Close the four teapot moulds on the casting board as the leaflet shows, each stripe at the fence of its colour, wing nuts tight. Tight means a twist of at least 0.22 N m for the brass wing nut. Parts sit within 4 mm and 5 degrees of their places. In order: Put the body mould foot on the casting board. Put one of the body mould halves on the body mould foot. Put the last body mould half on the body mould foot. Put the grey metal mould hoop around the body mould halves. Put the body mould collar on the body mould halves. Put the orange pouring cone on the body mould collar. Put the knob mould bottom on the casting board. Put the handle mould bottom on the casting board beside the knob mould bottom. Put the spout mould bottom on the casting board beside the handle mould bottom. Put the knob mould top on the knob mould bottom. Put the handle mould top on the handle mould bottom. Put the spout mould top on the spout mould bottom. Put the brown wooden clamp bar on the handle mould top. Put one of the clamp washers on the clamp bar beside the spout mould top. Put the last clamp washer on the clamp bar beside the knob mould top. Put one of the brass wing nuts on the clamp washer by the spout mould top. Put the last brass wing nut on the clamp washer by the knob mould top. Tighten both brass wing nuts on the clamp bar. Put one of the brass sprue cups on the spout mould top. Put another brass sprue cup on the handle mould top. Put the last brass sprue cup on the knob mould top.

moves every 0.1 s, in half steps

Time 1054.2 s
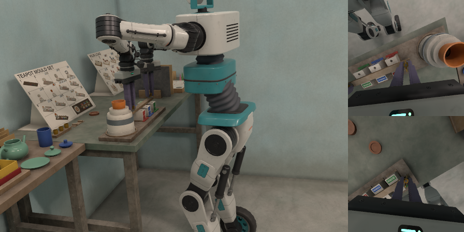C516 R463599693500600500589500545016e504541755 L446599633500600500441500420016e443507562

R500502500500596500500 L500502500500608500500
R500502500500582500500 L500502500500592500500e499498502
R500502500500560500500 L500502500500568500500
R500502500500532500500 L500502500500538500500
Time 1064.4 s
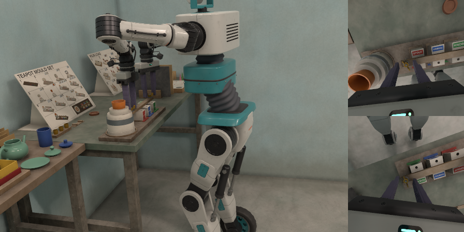C516 R463599693500600500440500420048e502530757 L446599633500600500523500597049e443508561

R500500500500408500500 L500500500500408500500
R500500500500432500460 L500500500500432500460
R500498500502464501460 L500500500500462500460
R500500500502488501460 L500500500500488500460
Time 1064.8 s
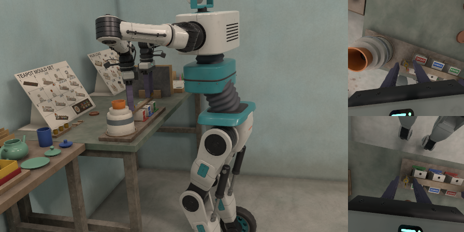C516 R463599693500600500478500402045e502529757 L446599633500600500480500598049e443508561

R500500500
R500500500500500500466 L500500500498500499460
hold
R500500500498506499500 L500500500500504500500
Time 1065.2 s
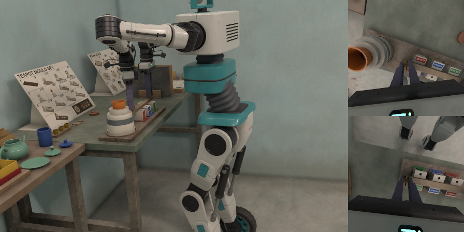C516 R463599693500600501478500402016e502529757 L446599633500600500481500598016e443508561

R500500500498526499500 L500500500500526500500e501494498
R500500500500552500500 L500500500500554500500
R500500500500582500500 L500500500500582500500
R500500500500602500500 L500500500500602500500e500498500
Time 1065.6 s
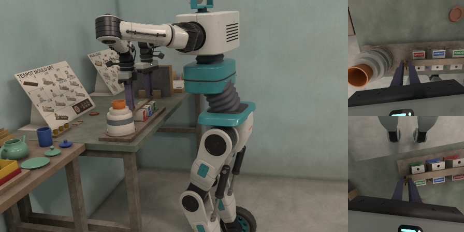C516 R463599693500600500436500423016e502530757 L446599633500600500527500596016e443508561

R500500500500610500500 L500500500500610500500
R500500500500612500500 L501500498500612500500e501496498
R500500500500614500500 L501500498500614500500
R500500500500614500500 L501500498500614500500
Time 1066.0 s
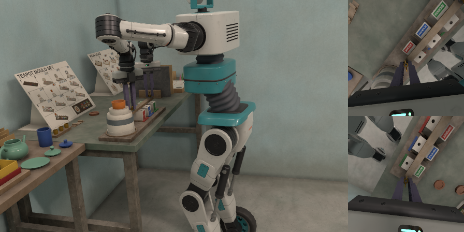C516 R463599693500600500400500497016e502532756 L446599633500600500590500543016e443507562

R500500500500614500500 L501500498500612500500e501498503
R500500500500612500500 L501500498500612500500
R500500500500612500500 L501500498500614500500
R500500500500614500500 L501500498500614500500e500500500
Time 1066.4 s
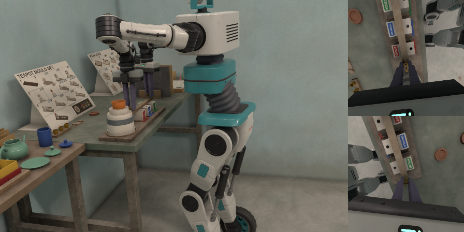C516 R463599693500600500432500573016e503534756 L446599633500600500592500460016e443508561

R500500500500614500500 L499500497500612500500
R500500500500612500500 L499500497500612500500e500498504
R500500500500612500500 L498500499498612499500
R500500500500614500500 L498500499500612500500
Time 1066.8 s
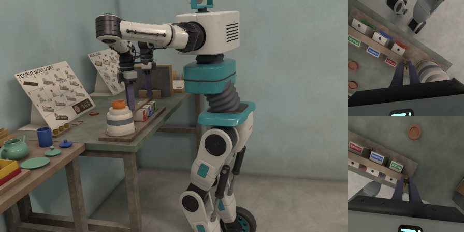C516 R463599693500600500510500600016e503537756 L446599633501600500532500405016e443507561

R500500500500614500500 L498500499500614500500e500496500
R500500500500612500500 L498500499499614502500
R500500500500612500500 L498500499499612502500
R500500500500614500500 L498500499500612500500e499498502
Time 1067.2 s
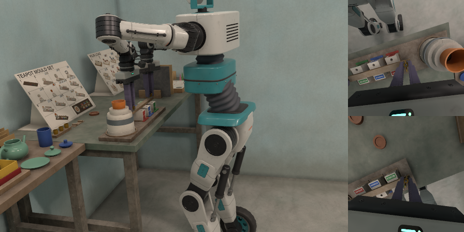C516 R463599693500600500581500558016e504540756 L446599633500600500450500414016e443508561

R500500500500614500500 L498500499500614500500
R500500500500608500500 L500500500500610500500
R500500500500592500500 L500500500500592500500e500496500
R500500500500568500500 L500500500502568501500
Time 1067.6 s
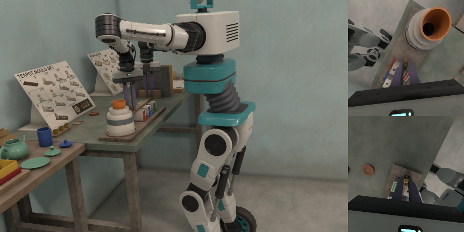C516 R463600693500600500599500488016e504543755 L446599633500600500404500470016e443507562

R500500500500538500500 L500500500500538500500
hold
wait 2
R500500500500500500533 L500500500500500500533
hold
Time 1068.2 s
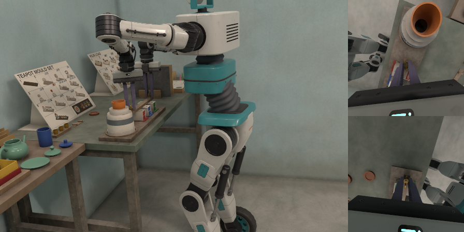C516 R463600693500600500597500477016e504544755 L446599633500600500402500481016e443507562

hold
hold
hold
hold
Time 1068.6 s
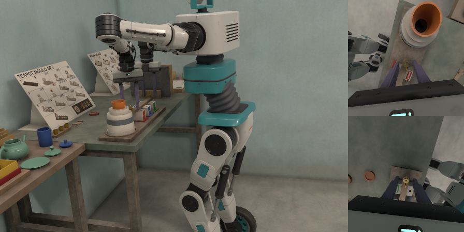C516 R463600693500600500597500477049e504544755 L446600633500600500402500481049e443507562

R500500500500486500500 L500500500500486500500
R500500500500462500500 L500500500500460500500
R500500500500432500500 L500500500500432500500
R500500500500406500500 L500500500500408500500e501496498
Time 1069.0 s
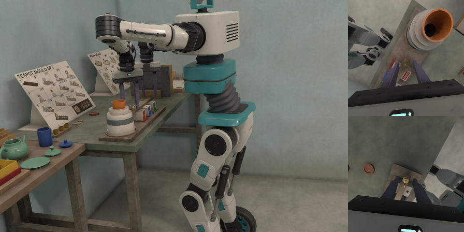C516 R463600693500600500600500505049e504543755 L446599633500600500411500454049e443508562

R500500500500392500500 L500500500500394500500
R500500500500388500500 L500500500499388502500
R500500500500388500500 L500500500500386500500e501500498
R500500500500388500500 L500500500500386500500
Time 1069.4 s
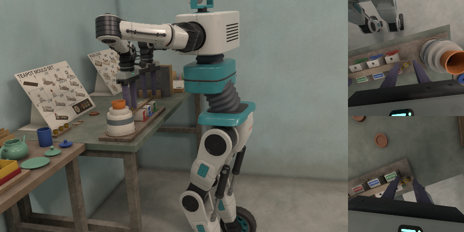C516 R463600693500600500564500577049e503539756 L446600633500600500474500404049e443507562

R500500500500388500500 L500500500500388500500
R500500500500388500500 L500500500500388500500e501500498
R500500500500388500500 L500500500500388500500
R500500500500388500500 L500500500500388500500e500496504
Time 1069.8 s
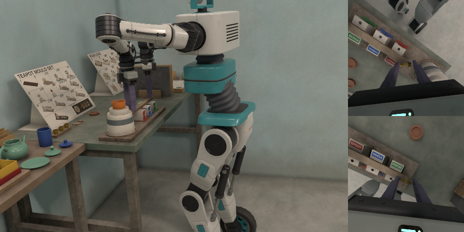C516 R463600693500600500484500599049e503536756 L446599633500600500555500416049e443508562

R498498499500388500500 L500500500500388500500
R500500500500386500500 L500500500500388500500
R500500500500386500500 L500500500500386500500
R500500500498388499500 L500500500500386500500e501498498
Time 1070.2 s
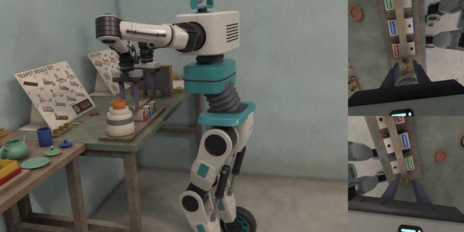C516 R463600693500600501415499553049e503534756 L446599633500600500599500486049e443508561

R500500500500388500500 L500500500500388500500
R500500500500388500500 L500500500499388502500
R501500498500388500500 L500500500499388502500e499498502
R500500500500388500500 L500500500500388500500
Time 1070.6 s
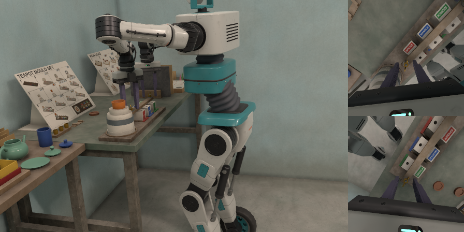C516 R463600693500600500404500472049e502531757 L446600632500600500576500565049e443508562

R500500500501386498500 L500500500500388500500
R500500500501386498500 L500500500500386500500e500498500
R500500500500400500500 L500500500500398500500
R500498500500420500500 L500500500500420500500
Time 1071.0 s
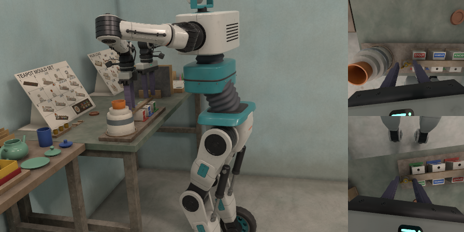C516 R463600693500600500455500411049e502529757 L446599633500600500504500600049e443508561

R500500500500448500460 L500502500500448500460
R500500500500476500460 L500500500500476500460
R500500500500494500460 L500500500500494500460
L500500500500500500460
